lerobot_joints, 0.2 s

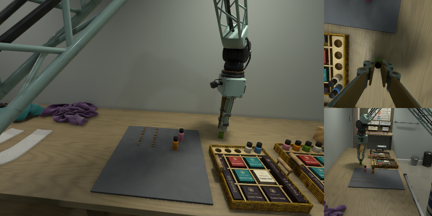R joints 47 45 92 0 44 -126, 609 -617 69, 0 0 -100, 98 -19 0, 18. Torso joints 59. Base. Camera -44 -251 442, 92 -10 -39, -10 -100 2
{"j1.pos": 46.8, "j2.pos": 44.8, "j3.pos": 91.7, "j4.pos": -0.1, "j5.pos": 43.6, "j6.pos": -125.5, "grip.pos": 10, "t1.pos": 59.4, "forward.pos": 0.0, "left.pos": 0.0, "turn_left.pos": 0.0}

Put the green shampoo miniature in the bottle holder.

{"j1.pos": 46.8, "j2.pos": 44.5, "j3.pos": 91.7, "j4.pos": -0.1, "j5.pos": 43.9, "j6.pos": -125.5, "grip.pos": 6, "t1.pos": 59.4, "forward.pos": 0.0, "left.pos": 0.1, "turn_left.pos": 0.0}
